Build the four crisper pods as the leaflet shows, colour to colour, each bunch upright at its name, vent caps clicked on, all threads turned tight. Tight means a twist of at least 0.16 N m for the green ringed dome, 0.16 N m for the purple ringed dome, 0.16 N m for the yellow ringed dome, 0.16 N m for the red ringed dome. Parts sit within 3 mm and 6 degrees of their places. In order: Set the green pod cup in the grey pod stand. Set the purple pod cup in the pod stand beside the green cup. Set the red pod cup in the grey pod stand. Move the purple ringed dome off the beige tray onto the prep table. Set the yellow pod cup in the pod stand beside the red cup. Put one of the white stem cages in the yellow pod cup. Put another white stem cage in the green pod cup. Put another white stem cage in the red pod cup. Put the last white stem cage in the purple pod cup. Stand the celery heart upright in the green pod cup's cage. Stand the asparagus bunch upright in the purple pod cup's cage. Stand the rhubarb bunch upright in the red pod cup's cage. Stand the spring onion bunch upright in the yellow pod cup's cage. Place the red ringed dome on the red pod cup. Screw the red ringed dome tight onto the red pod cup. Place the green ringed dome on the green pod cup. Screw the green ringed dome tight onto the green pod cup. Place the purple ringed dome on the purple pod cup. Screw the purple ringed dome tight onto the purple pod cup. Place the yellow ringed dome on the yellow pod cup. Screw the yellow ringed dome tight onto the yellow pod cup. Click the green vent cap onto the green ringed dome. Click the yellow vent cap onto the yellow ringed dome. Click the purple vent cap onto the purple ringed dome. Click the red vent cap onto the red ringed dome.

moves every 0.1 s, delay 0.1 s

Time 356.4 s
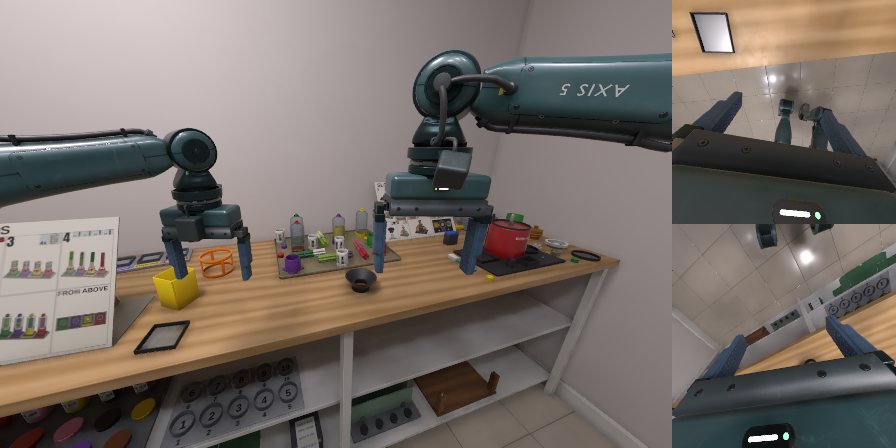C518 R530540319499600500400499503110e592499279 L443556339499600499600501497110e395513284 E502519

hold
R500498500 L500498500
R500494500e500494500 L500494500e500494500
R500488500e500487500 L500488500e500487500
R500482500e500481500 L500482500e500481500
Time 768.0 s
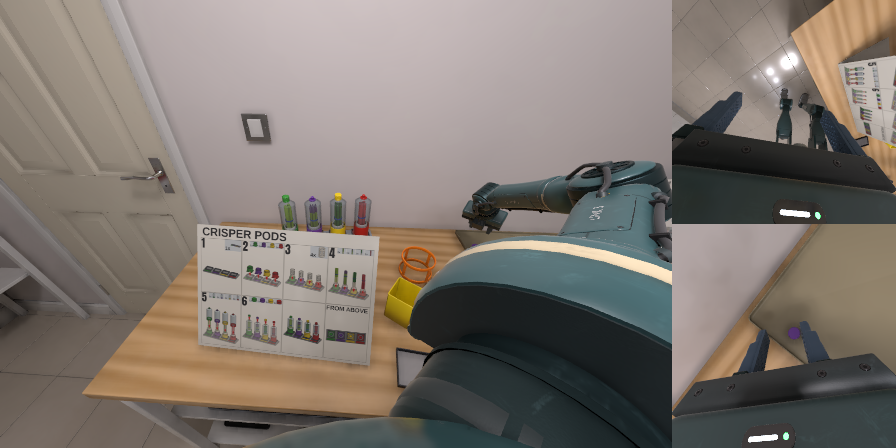C535 R631627408544580540567500426044e597544323 L382550273500600499575501566110e385506199 E459536

R506531499500502499500
R501517500
R499507500
hold
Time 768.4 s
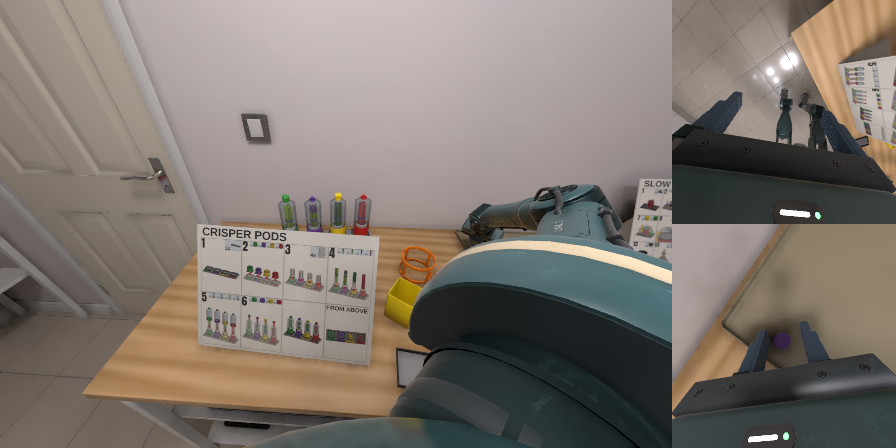C535 R633635408546580540566500425044e594550325 L382550273500600499575501566110e385506199 E459536

R500501500
hold
hold
hold
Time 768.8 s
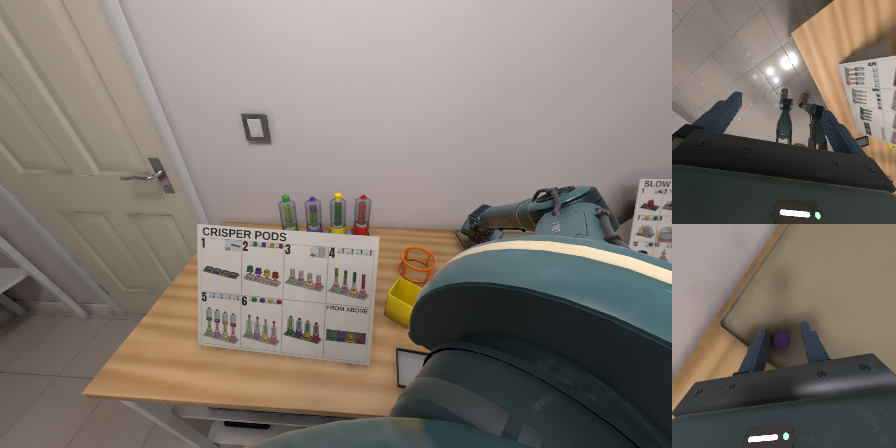C535 R633636408546580540566500425044e594551325 L382550273500600499575501566110e385506199 E459536

hold
R497503501
R494507502
R495510502
R498510501500500500486
hold
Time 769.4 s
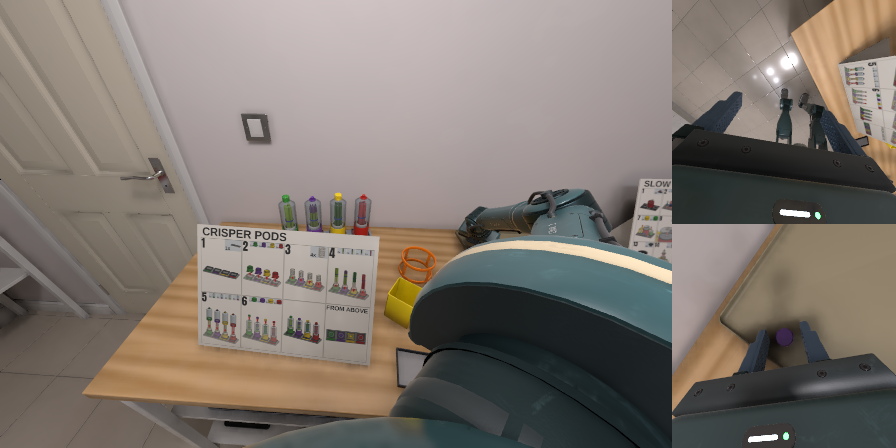C535 R631639409545580540566500425044e592554326 L382550273500600499575501566110e385506199 E459536

R500502500
hold
R500501500500500500484
hold
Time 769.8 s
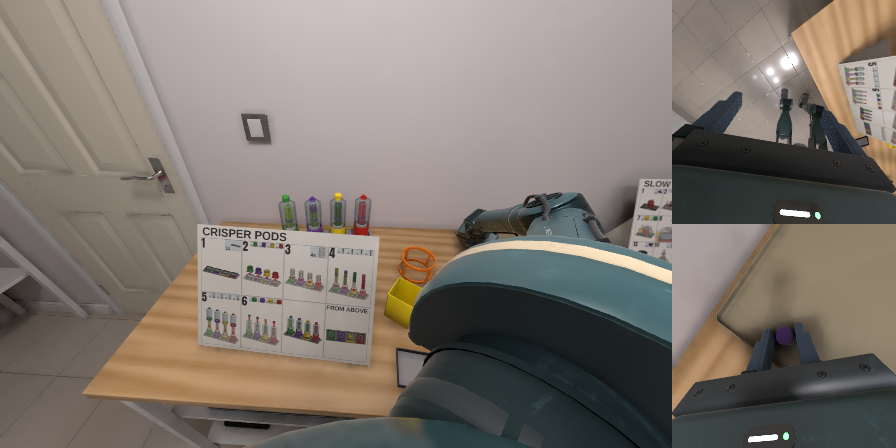C535 R631640409545580540566500425026e592554326 L382550273500600499575501566110e385506199 E459536

hold
hold
R501499499
R500491499500500500500
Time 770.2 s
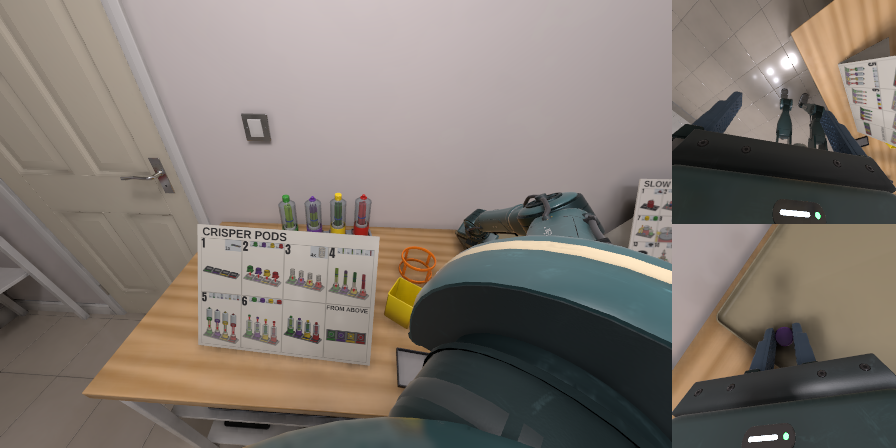C535 R631640409545580540566500425024e592554326 L382550273500600499575501566110e385506199 E459536

R499480500
R494463501500498500500
R487450502500495500500
R478446503500492501500
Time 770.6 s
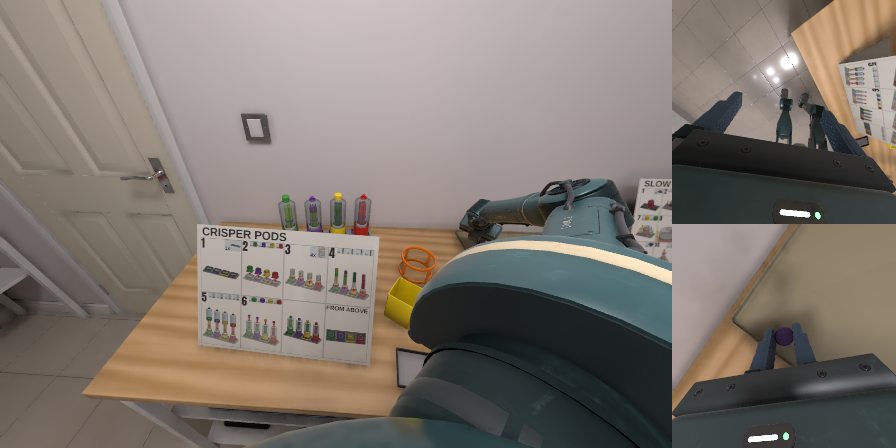C535 R628625409544580541569499427024e597543322 L382550273500600499575501566110e385506199 E459536

R469448504500489501500e515471480
R461454504500486500500e512479483
R455460505500484500500e509484485
R449467505500481500500
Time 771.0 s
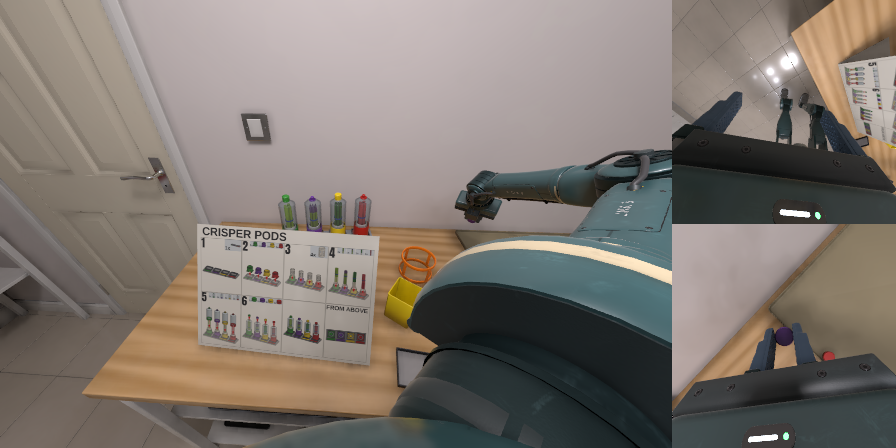C535 R610603411533580551584500445024e602532315 L382550273500600499575501566110e385506199 E459536

R444472506500480501500
R441478506500479501500
R439481506500478501500
R438485505500478500500
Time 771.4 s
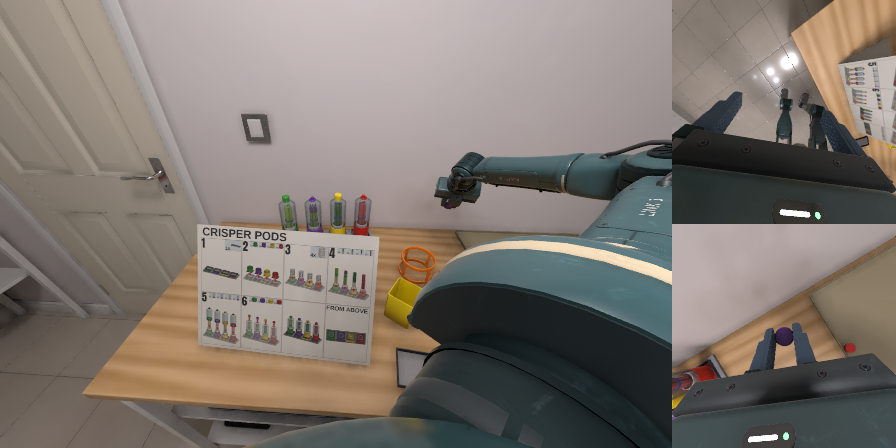C535 R587594413518580558595500470024e603531313 L382550273500600499575501566110e385506199 E459536

R437488505500478500500
R437489505500478500500
R437489504500477501500
R437489503500477501500
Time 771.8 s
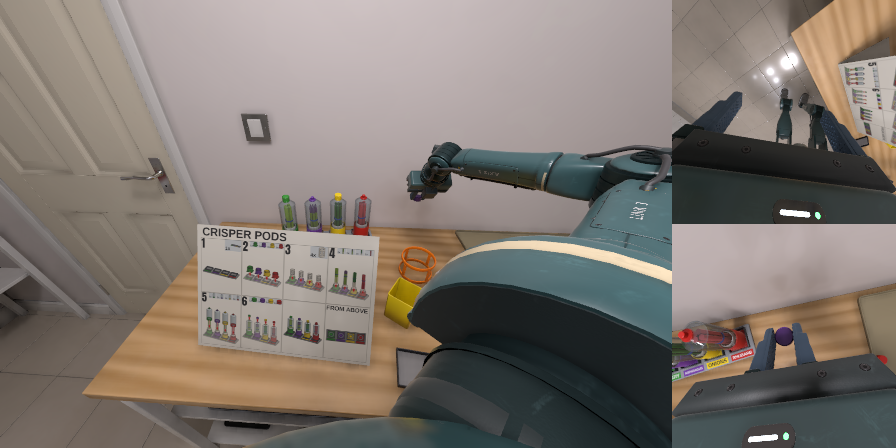C535 R560589415498580560600500504024e600535318 L382550273500600499575501566110e385506199 E459536

R437489504500478501500
R437489504500478500500
R438489503500478500500
R438489502500477500500
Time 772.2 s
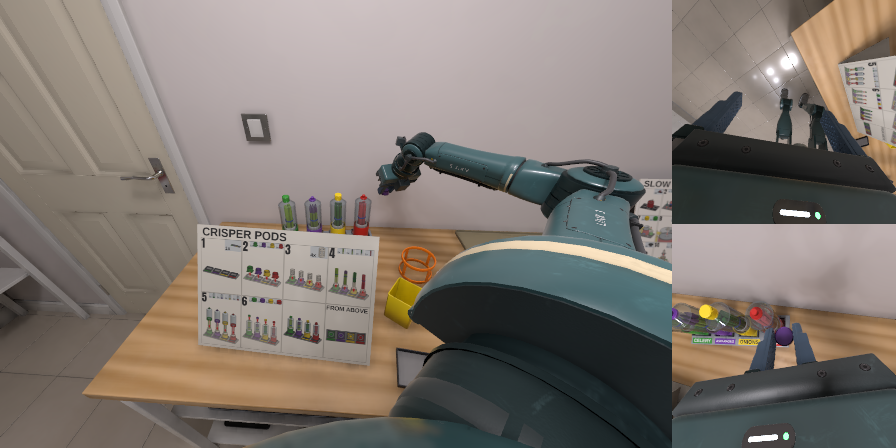C535 R530583416476580555592500540024e592545327 L382550273500600499575501566110e385506199 E459536

R437490502500477500500
R437492503500478500500
R437494502501478501500e460515523
R437498502501477501500e457511521
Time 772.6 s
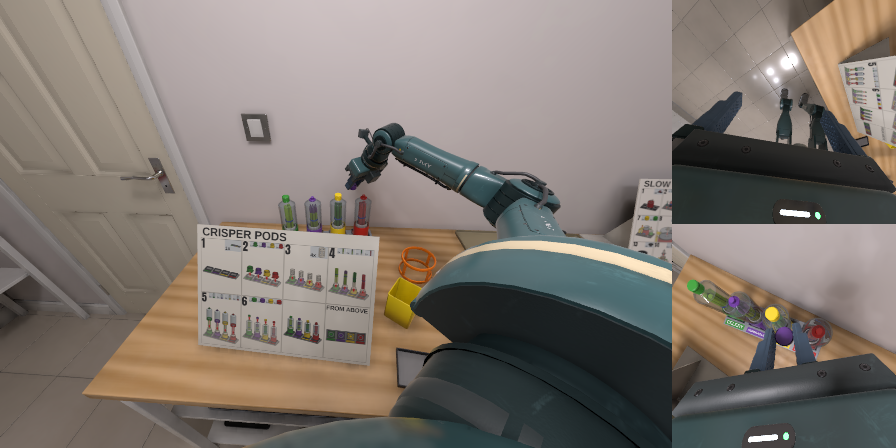C535 R502580417458580544573500569024e576553337 L382550273500600499575501566110e385506199 E459536

R441502501500478500500e455507519
R454509500500483500500e464506513
R471514500501490500500e478508506
R487513500501495500500
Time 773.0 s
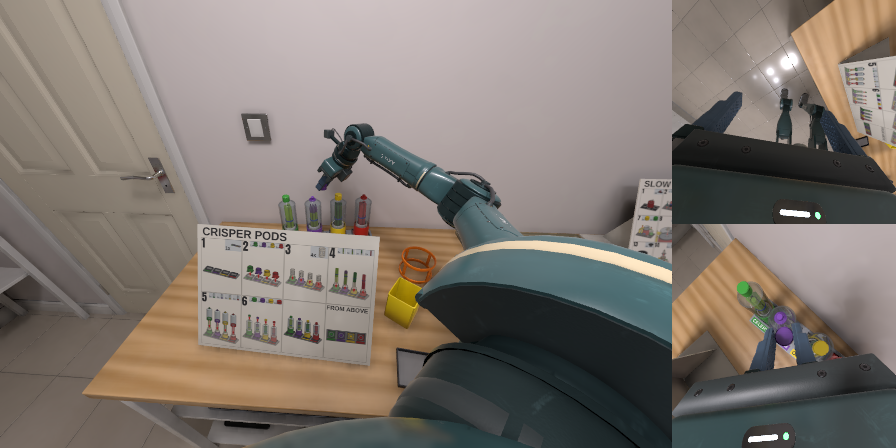C535 R485583417450580534557500582024e561557343 L382550273500600499575501566110e385506199 E459536

R497508501
hold
hold
hold
hold
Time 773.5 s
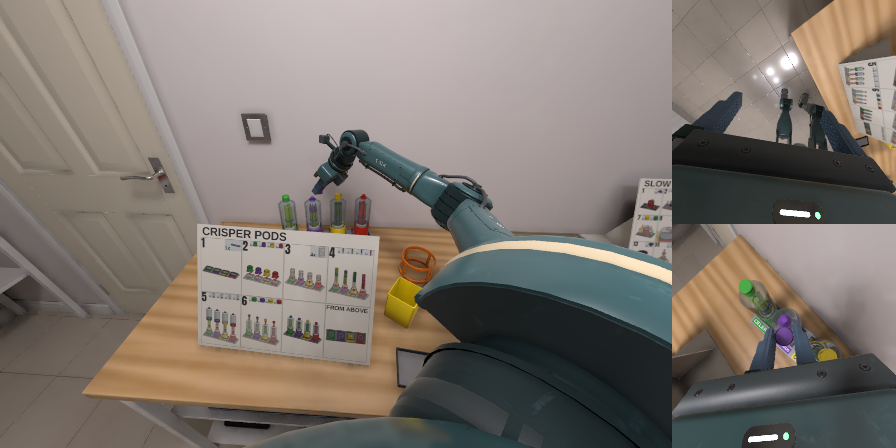C535 R485585418450580534555500583024e560557343 L382550273500600499575501566110e385506199 E459536

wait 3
R494500504
R488501508
R484505510
R485509510
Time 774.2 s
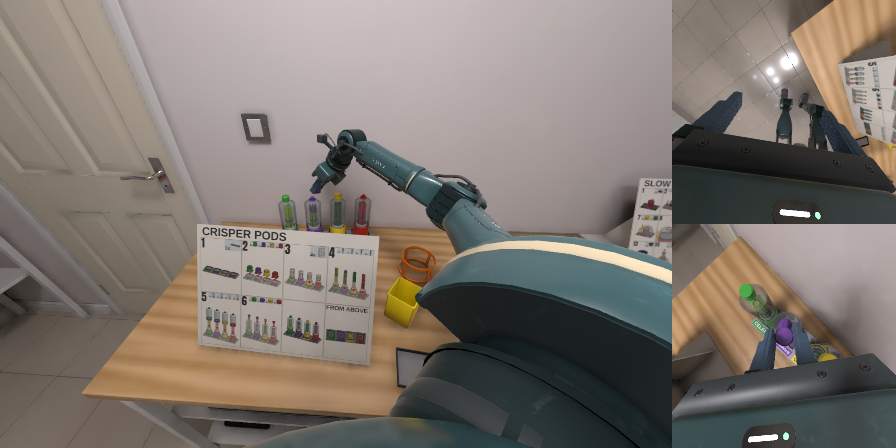C535 R481586420450580533555500583024e554558345 L382550273500600499575501566110e385506199 E459536

R491512506
R498515502
R501514500
R501510500
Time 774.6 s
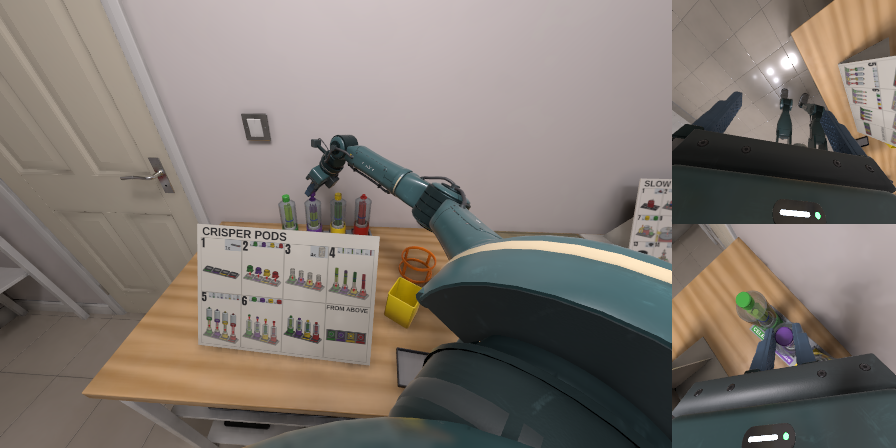C535 R478592422450580534556500583024e551559345 L382550273500600499575501566110e385506199 E459536

R500505500
hold
hold
hold
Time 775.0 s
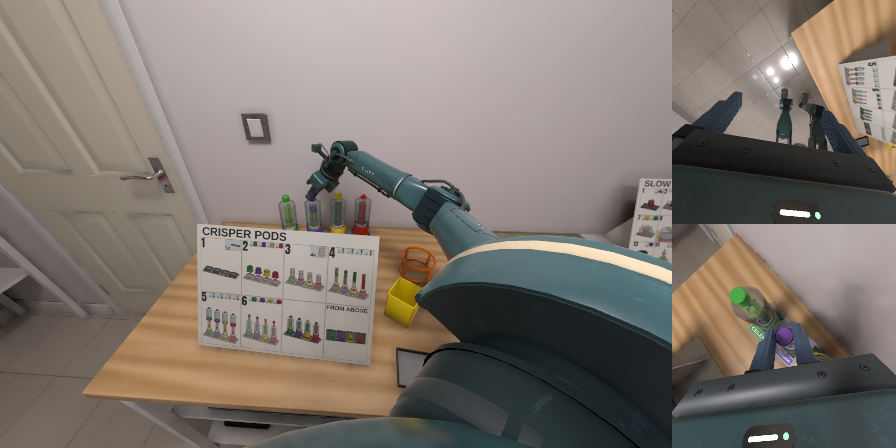C535 R478593422450580534556500583024e551560345 L382550273500600499575501566110e385506199 E459536

R500501500
R500503500
R500506500
R500508500
R501510500
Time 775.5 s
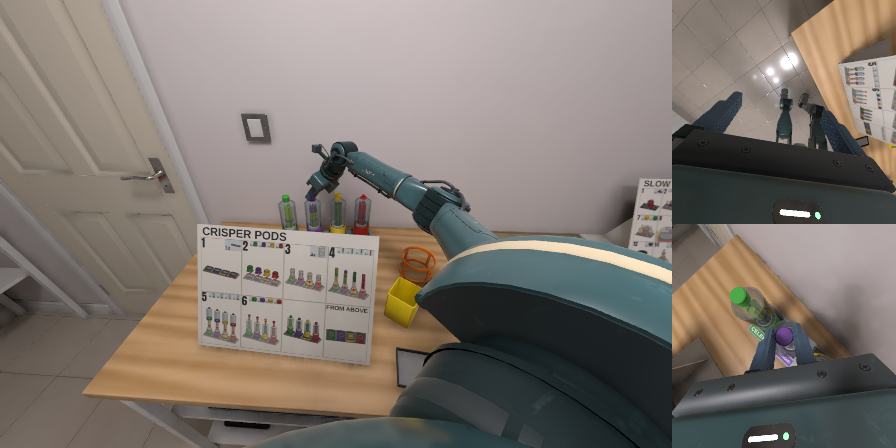C535 R478593422449579534556500583024e552560345 L382550273500600499575501566110e384506200 E459536

R501513500
R500515500
R501518499
R501520499
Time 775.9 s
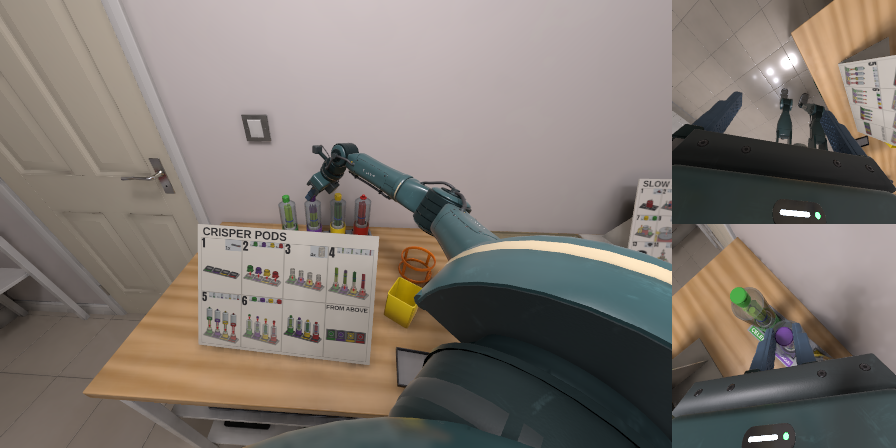C535 R478594423448578535556499583024e552561345 L382550273500600499575501566110e384506200 E459536

R501522500
R501524500
R501526499
R500503503500500500500
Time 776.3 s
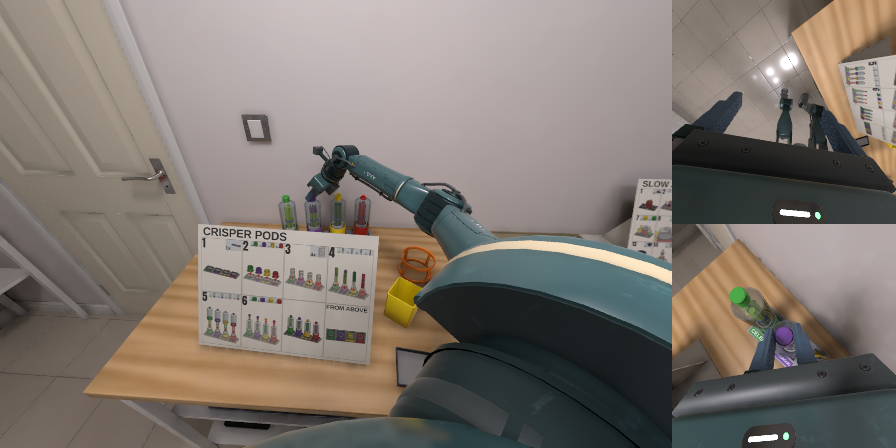C535 R478595423447577536556499583025e552562345 L382550273500600499575500566110e384506200 E459536

R500501503
hold
hold
L500500500
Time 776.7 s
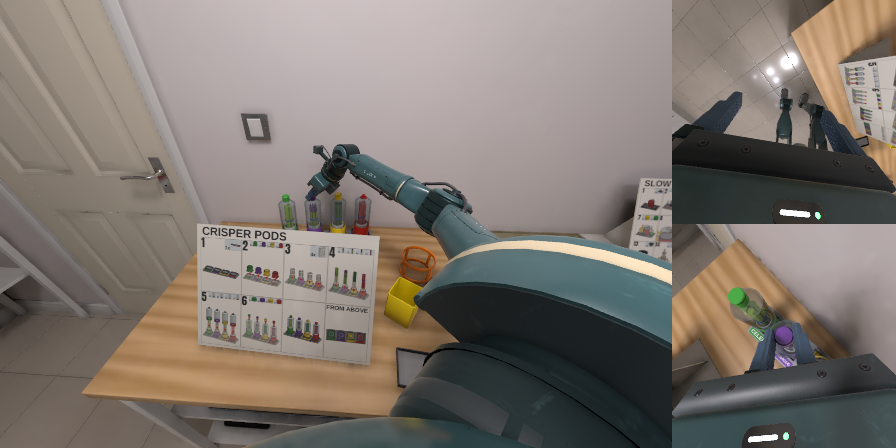C535 R478594423447577535556500583025e553561344 L382550273500600499575501566110e385506199 E459536

hold
R500501501500500500513
hold
hold
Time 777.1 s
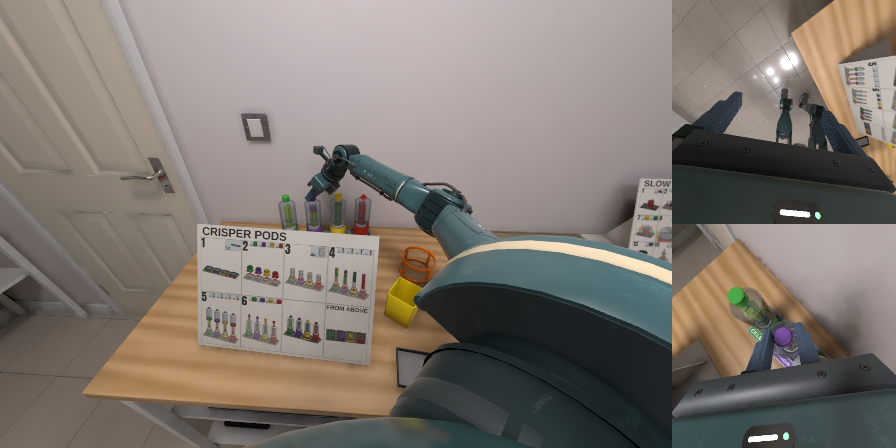C535 R478595423447577535556500583038e553561344 L382550273500600499575501566110e385506199 E459536

hold
R499498500
R500491500
R503482499500501500500
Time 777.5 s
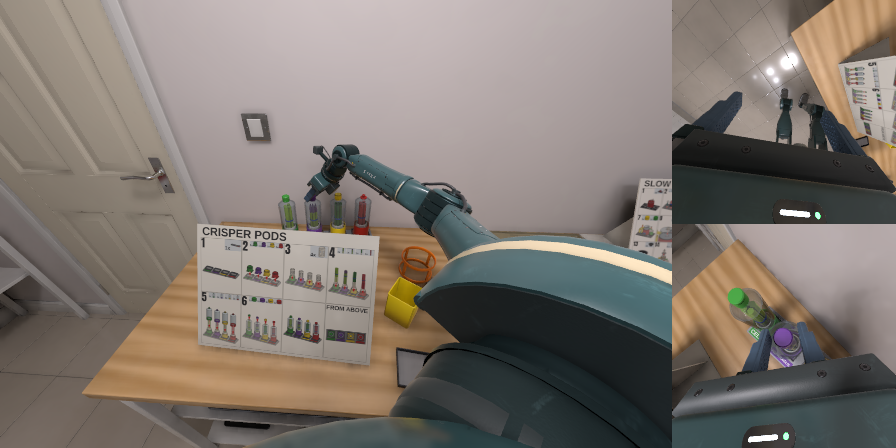C535 R478592423447577535556500583038e553561344 L382550273500600499575501566110e385506199 E459536

R515478497500507499500
R529480494499513499497
R546489492498520500500
R557500490498526500500
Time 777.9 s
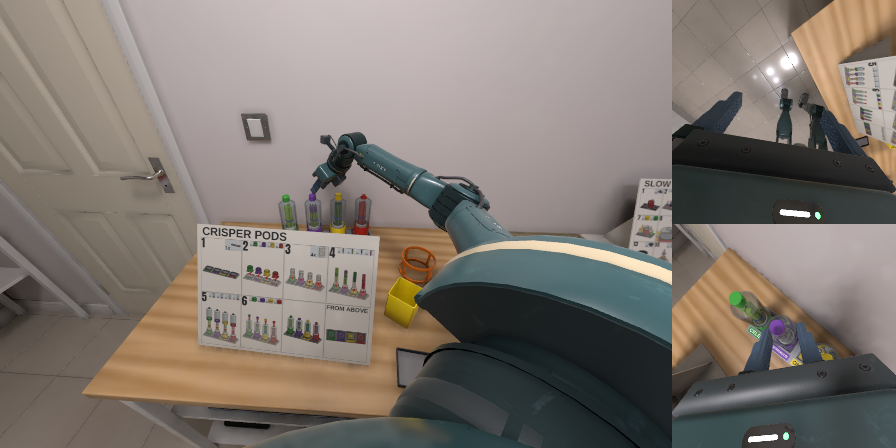C535 R490585420455578544570500572035e564557342 L382550273500600499575501566110e385506199 E459536

R562507488498528500500
R562511488497528500500
R561514488497528500500
R561515488497528500500
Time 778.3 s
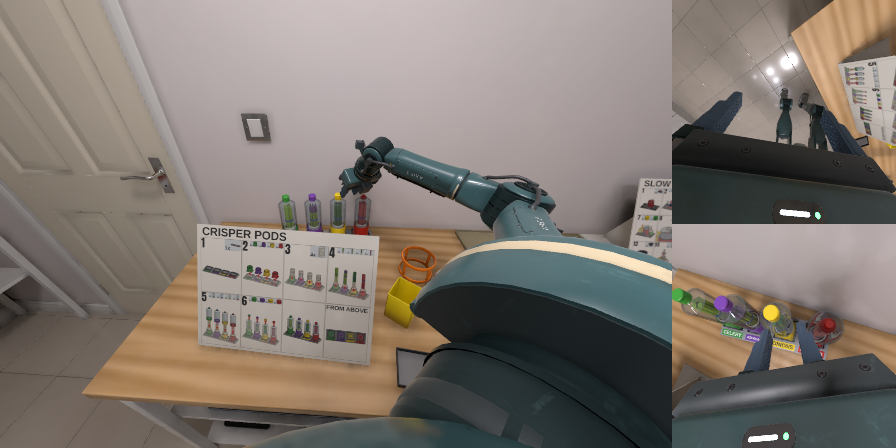C535 R520590415479580557595502532035e584552333 L382550273500600499575501566110e385506199 E459536

R561516487497528500500
R561517486497528500500
R561517486497528501500
R561516487497528501500
